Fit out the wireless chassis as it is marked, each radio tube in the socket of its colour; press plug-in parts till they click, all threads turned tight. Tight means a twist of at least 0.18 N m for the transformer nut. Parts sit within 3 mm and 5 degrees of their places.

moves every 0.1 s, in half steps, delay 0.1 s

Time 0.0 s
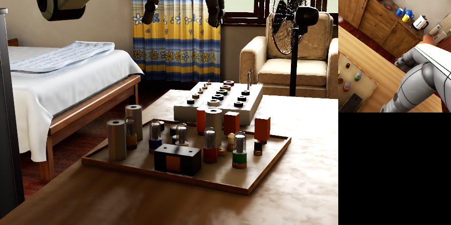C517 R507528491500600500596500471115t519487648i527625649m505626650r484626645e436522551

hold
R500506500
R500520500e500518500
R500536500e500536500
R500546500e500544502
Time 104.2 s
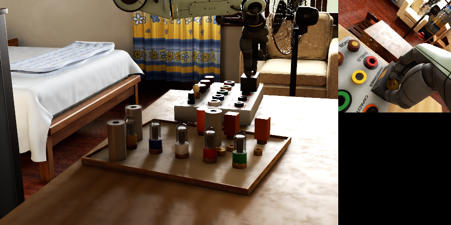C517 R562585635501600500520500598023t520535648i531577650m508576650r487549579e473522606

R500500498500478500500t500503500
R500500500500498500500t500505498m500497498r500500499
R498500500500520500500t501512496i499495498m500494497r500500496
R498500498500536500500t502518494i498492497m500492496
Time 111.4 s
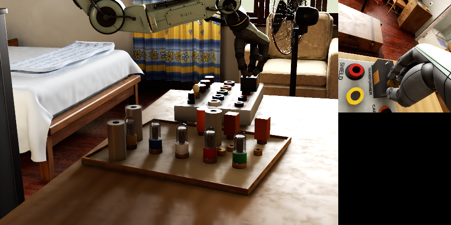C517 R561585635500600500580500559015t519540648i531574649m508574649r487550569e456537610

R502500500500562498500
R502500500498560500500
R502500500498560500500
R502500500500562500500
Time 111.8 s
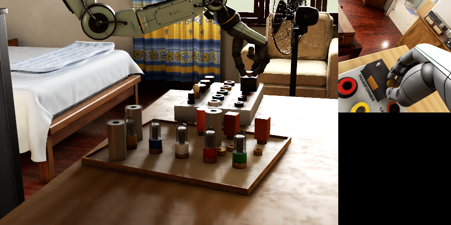C517 R561585635500600500599500516015t519540648i531574650m508574649r487552567e449542614

R502500500500562500500
R502500500498562500500
R504500499498564500500
R504500497498568500500i498492497m500495498
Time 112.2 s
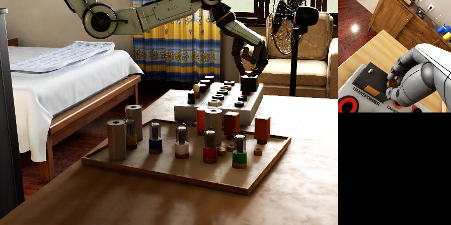C517 R561585636500600500595500469015t519539648i531573649m508573649r487552567e448542620

R504500497498570500500
R504500497498572502500t503516495i498493498m500496499
R502500498498570502500
R502500498498566500500
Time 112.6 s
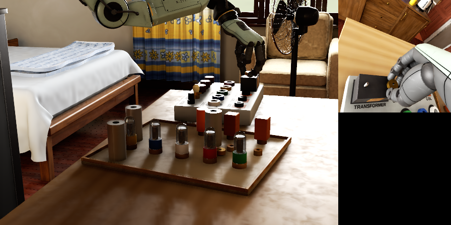C517 R561585636500600500566500425015t518539648i531573649m508573649r487552567e455536627

R501500496498562502500t504516495
R501500496498554502500t505515495i499494498
R501500496500546502500t505514496m500497499
R501500496500542502500
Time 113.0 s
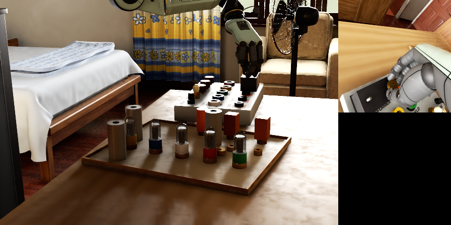C517 R562585636501600500527500404015t518539648i531573649m507573649r487552567e467524634

R501500496498534502500t505516495
Rm500496498
R499500496500504502500
Rt505517495
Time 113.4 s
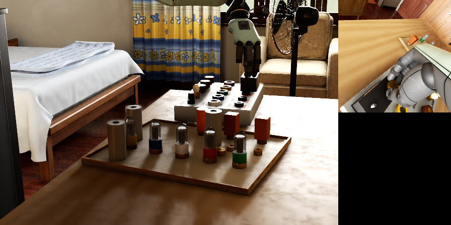C517 R562585636500600499509499400015t518539648i531573649m507574649r487552567e475513637

Rt505518495i498493498m500495498
Rt503510497i499496499m500497499
R499498494t500501500i500499500m500499500
R499498494500492502500t500499500i500501500m500501500
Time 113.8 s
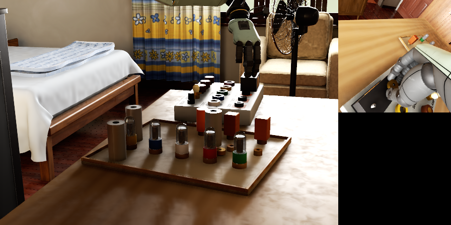C517 R562585636501600500508500400016t519538648i531573650m507574649r487552567e475513637

R499500496500476502500
R497502496500462502500t500501499i500502500m500502500
R497502496500456502500t500501499m500502500
R497502496500448502500t499499499i500504500m500504500
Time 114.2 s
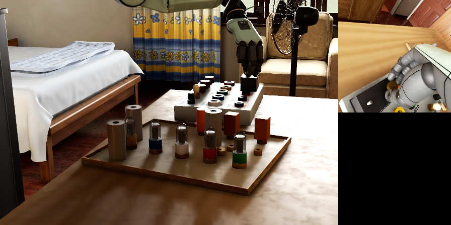C517 R562585635500600500529500404021t519535649i531574650m507575649r487552567e469521635

R498502498500440500500t499499499m500503500
R495502497500434500500
R496502499500430502500
R498502500500430500500
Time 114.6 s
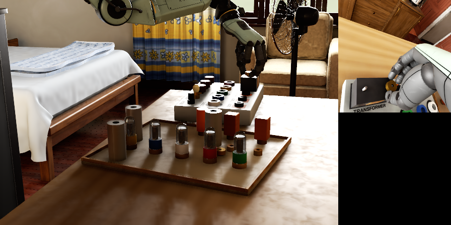C517 R561585635500600499569500427026t518533648i531578650m507579649r487552567e457534629

R500502500500430500500t501500501i500501500r500498504
R498502500500432500500m500501500r500498506
R498502498502434500500t501499500i500501500m501501500r500498507
R500502498502436502500t500499500i500501500r500499506
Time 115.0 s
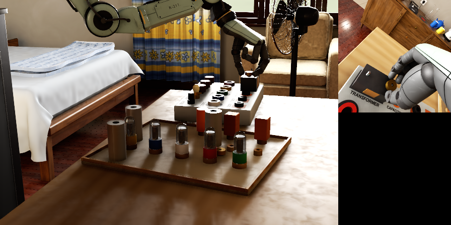C517 R561585635500600498596500472027t519533648i531579650m507579649r487550572e449541622

R500502498502438502500t500499500r500499506
R500502500502438500500m500501501
R500502500502438500500
R500502500502438502500i500501500r500500501
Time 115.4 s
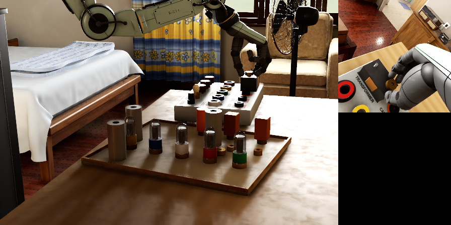C517 R561585635501600499598500519029t519532648i531579650m508580650r487549579e448542615

R500502500502436502500
R500500500502436502500
R500500500502434502500
R500500500500432502500
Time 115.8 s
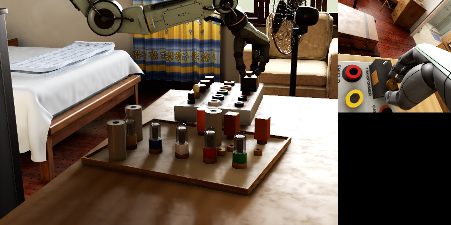C517 R561585635501600499578500563030t519532648i531580650m508580650r487549579e454539610

R500500498500434502500
R500500500502434502500
R500500500502440502500t501502501i500498501m500496500
R500498500500450502500t501504501i500496501m500494500
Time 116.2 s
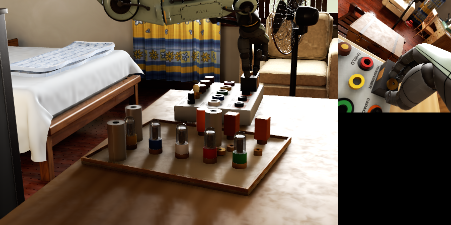C517 R562585635501600500537500593029t519532648i531580650m508580650r487549579e467528607

R500498500500456502500t500505500i500495500m500494500
R500500500500462500500t500501499i500498499m500499499
R500500498500478500500t500505499i500497499m500498499r500500499
R498500498t501511497i499494498m500496498r500500497
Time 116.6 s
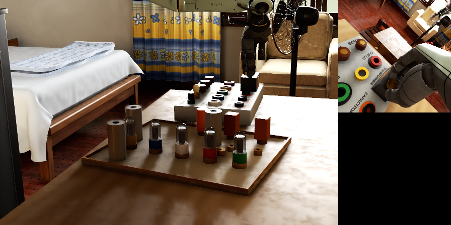C517 R562585635501600500507500600021t519536648i531577650m508575650r487549579e479514606

R498500498500516500500t502518495i499490498m500492497r500500496
R500500498500534500500i498491497m500492496
R500500498500540500500t502516495i498490497m499491496r500500497
R498500500500544500500t502516495i498490497r500500497
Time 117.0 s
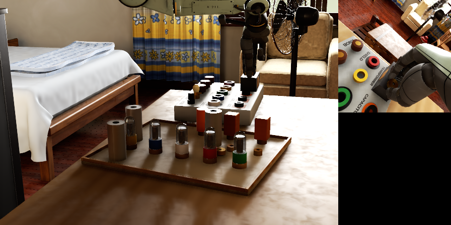C517 R562585635500600500521500598016t519540648i531576650m508574649r487549575e476519606

R500498500500554500500r500500497
R500498500500560500500m500491497r500501497
R500500500500564498500r500501497
R500500500500566498500
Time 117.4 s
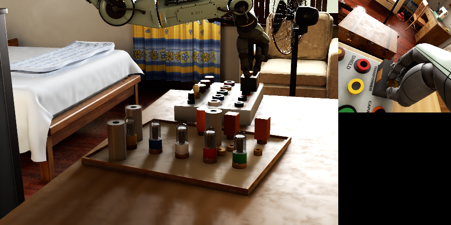C517 R561585635500600500560500580015t520540648i531575650m507573649r487549571e463532607

R500500500500566500500r500501497
R500500500498566500500
R500500500498564500500
R500500500500562498500m500493497r499501499
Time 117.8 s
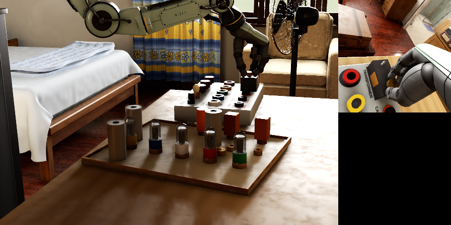C517 R561585635500600500591500541015t520540648i531575650m507573649r487550568e452540612

R502500500500562498500
R502500498500562500500
R502500498498562500500
R502500500498564500500t500516495m500494498
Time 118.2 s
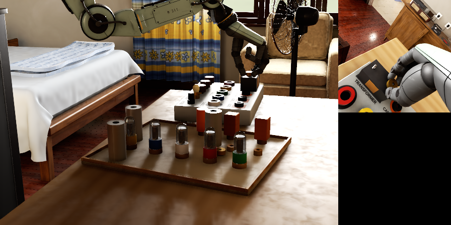C517 R561585635500600500600500494015t521540648i531575650m508572649r486551567e447543617

R502500498498566500500
R502500498498566500500t500515495i499492498
R502500498500568500500t500514496m500495498
R502500498500570502500t500514496i499493498
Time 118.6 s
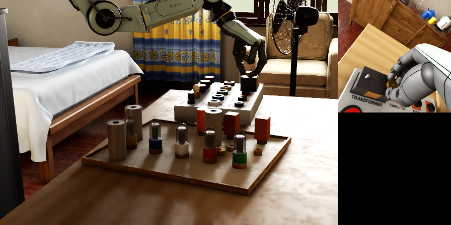C517 R561585636500600500585500447015t520539648i531574650m508572649r486551567e450540623

R502500498498570502500t500513496i498494498m500496498
R502500498498568502500t500512496i499495498
R501500496498564502500t501511497i499496499m500497499
R501500496498556502500t502512497
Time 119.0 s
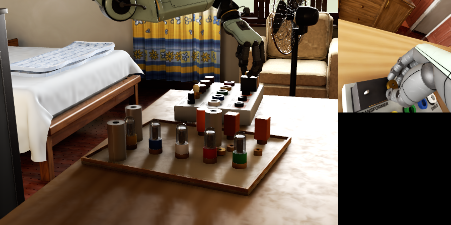C517 R562585636500600500547500412016t518538648i531573649m508572649r486551567e460531631

R499500496500546502500t503516495i499495498m500495498
R499500496500540502500
R499500496500538502500t503514496i499496499m500496498
R499500496500526502500t504517495i499494499m500495498
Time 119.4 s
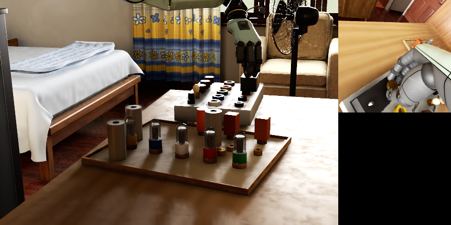C517 R562585636500600500514500401016t518538648i531573649m508572649r486551567e471518636

Rt504519494i498493498m500494497
Rt504518495
Rt504516495i499495498
Rt503513497i499496499m500496499
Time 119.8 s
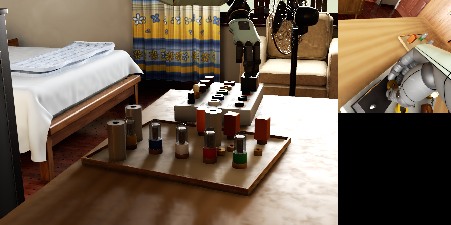C517 R562585636500600500506500400016t518538648i531573650m508572649r486551567e476512637

R499498496t501505499i500498500m500499500
R499498496500498502500t499500500i499500500m500501500
R499500496500484502500t500500499i500501500
R499500496500470502500t500500499
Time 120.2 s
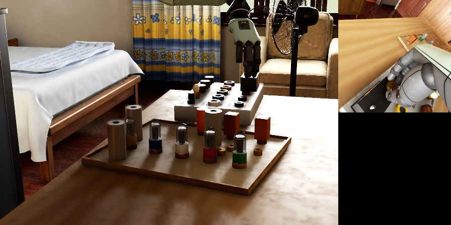C517 R562585635500600500509500400019t518536649i530574650m508573650r486551567e475512637

R498502498500462502500i500502500m500501500
R498502498500456500500t500499500i500503500m500503500
R498502498500446500500t500498500i500504500m500505500
R498502498500438500500t500498500
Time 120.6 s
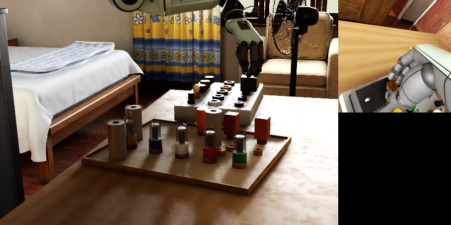C517 R562585635499600500539500408023t518534648i531577650m508575649r486551567e466524634

R498500498500434500500t500498500m500502500
R498500498500430500500t500499500
R500502500502430498500t501500500i500501500m500501500r500498505
R500502500502434500500r500499506
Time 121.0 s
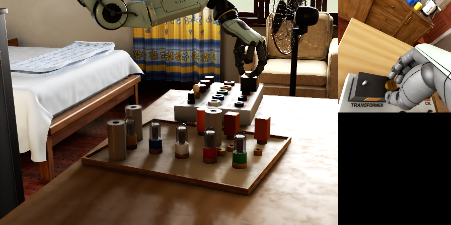C517 R561585635499600499580500440028t518532648i531579650m508578649r486551567e454537627

R500500500502436500500m500501500r501499506
R500500500502434500500r501499507
R498502498502436500500
R500502498502438500500r500499504
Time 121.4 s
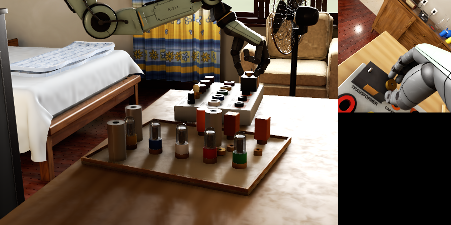C517 R561585635500600499599500486028t519532648i531580650m508580649r487549577e448542619

R500502500502440500500m500501500
R500502500502440502500r500500501
R500500500500438502500
R502500500500436502500
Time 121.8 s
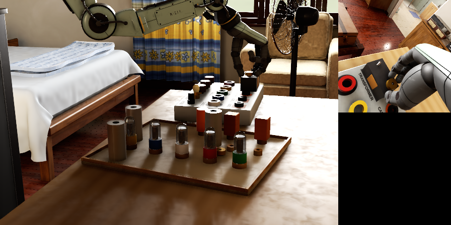C517 R561585635500600499595500532029t519532648i531580650m508580649r487548579e449542614

R502500500502436502500
R500500500502434502500
R500500500502434502500
R500500500502434502500
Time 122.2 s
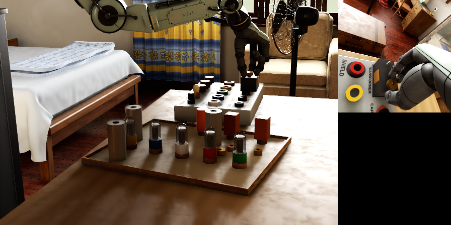C517 R561585635501600499567500574029t519532648i531580650m508580649r487549579e457537609

R500500498500434502500i500499500
R500500500500440502500t500503500i500496500m500496500
R500500500500450502500i500495500
R500498500500456500500t500503500i500495500m500496500
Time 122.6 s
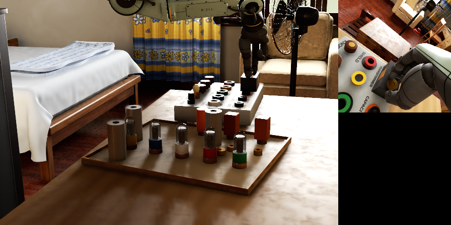C517 R562585635501600500526500597025t519534648i531577650m508578649r487549579e471524606

R500498498500468500500t500503501i500501500m500496501
R500500498500486502500i500501500
R500502498500506502500t500499500i500498500m500500499
R500502498500528500500t501503498i499494499m500498498r500500499
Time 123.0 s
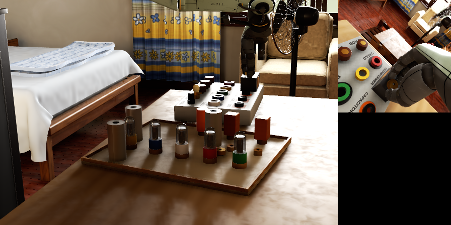C517 R562585635500600500508500600021t519537649i531578650m508575651r487549579e479514606

R498500498500540500500t501511496i499491497m500494497r500500497
R498500498500546500500t502518494i498489496m500491496r500500496
R500500498498556500500m499490496
R500500498498566498500r500500497
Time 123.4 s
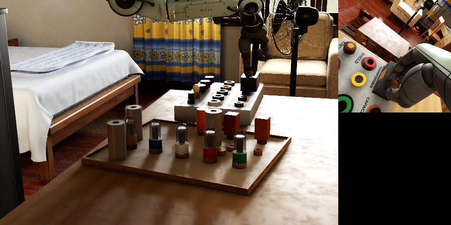C517 R561585635500600500538500593017t519539647i531574649m508576649r487549576e470525606

R500500498500568498500t502515496r500500497
R502500498500568498500r500500497
R502500498500566500500r500501497
R502498498500566498500r500501497
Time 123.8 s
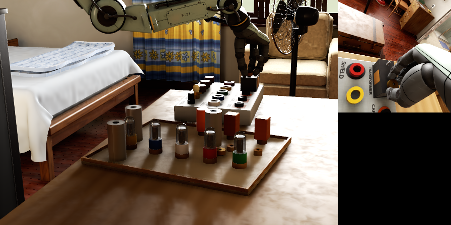C517 R561585635500600500578500562016t520539648i531574649m507575649r487549572e457537609

R502498498500564498500
R500500498498562498500t500516495m500492497r500501497
R502500498498562500500
R502500498500562500500
